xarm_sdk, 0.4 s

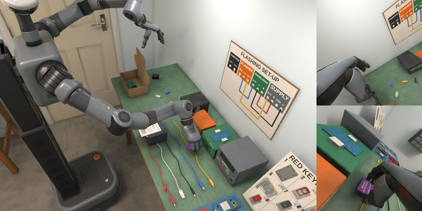R 594 -501 36, 0 -1 -100, -9 -100 1, 36, tips 17 19 123, 26 72 125, 6 72 125, -15 72 121. L 614 -32 410, 0 0 -100, -100 0 0, 96, tips 17 13 122, 29 -106 123, 6 -107 125, -18 -107 121. Base. Camera 83 -1023 990, 36 63 -68, 87 -50 0
right.set_servo_cartesian([594.2, -500.9, 36.4, 179.4, 0.0, -5.0])
right.set_gripper_position(322)
right.move_thumb(16.8, 19.0, 123.5)
right.move_index(25.8, 71.8, 124.5)
right.move_middle(5.6, 71.9, 124.5)
right.move_ring(-14.8, 71.8, 120.7)
left.set_servo_cartesian([613.8, -32.4, 410.0, 179.9, 0.0, -90.0])
left.set_gripper_position(850)
left.move_thumb(16.8, 12.6, 122.0)
left.move_index(29.1, -106.0, 123.5)
left.move_middle(5.6, -106.9, 124.6)
left.move_ring(-18.0, -107.0, 121.0)
base.move(0.0, 0.0, 0.0)

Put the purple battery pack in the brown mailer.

right.set_servo_cartesian([581.1, -454.8, 99.9, 179.4, 0.0, 0.8])
right.set_gripper_position(188)
right.move_thumb(18.8, 42.5, 118.0)
right.move_index(24.8, 58.3, 121.6)
right.move_middle(5.6, 64.4, 122.5)
right.move_ring(-14.8, 69.3, 120.4)
left.set_servo_cartesian([613.3, -32.2, 410.3, 180.0, 0.0, -90.0])
